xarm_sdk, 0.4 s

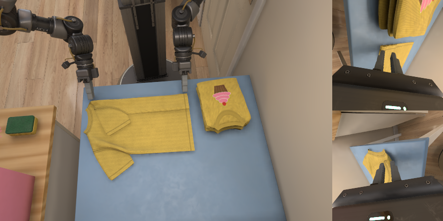R 296 -296 802, 70 -10 -71, -70 10 -70, 17. L 351 96 804, 70 -10 -71, 71 -9 70, 17. Camera 808 -74 1687, -39 7 -92, 22 98 -1
right.set_servo_cartesian([296.4, -296.0, 801.8, -135.2, 0.0, -97.8])
right.set_gripper_position(130)
left.set_servo_cartesian([350.8, 96.3, 804.2, 135.4, 0.2, 82.4])
left.set_gripper_position(135)

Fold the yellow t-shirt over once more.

right.set_servo_cartesian([278.8, -294.2, 819.8, -135.2, 0.1, -97.8])
right.set_gripper_position(153)
left.set_servo_cartesian([333.3, 98.6, 822.0, 135.4, 0.1, 82.4])
left.set_gripper_position(158)
